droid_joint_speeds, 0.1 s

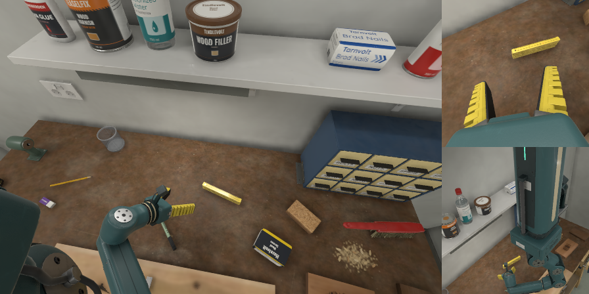R joints -137 -43 20 109 -46 -81 -108, 11 273 994, 41 59 -70, 90 -41 19, 92. Torso joints 642. Base. Camera 188 70 1667, -9 55 -83, 99 16 0

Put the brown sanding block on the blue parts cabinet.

[-0.01, 0.00, 0.00, 0.00, 0.00, -0.01, 0.01, 0.00, 0.000, 0.206, 0.000, 0.00]
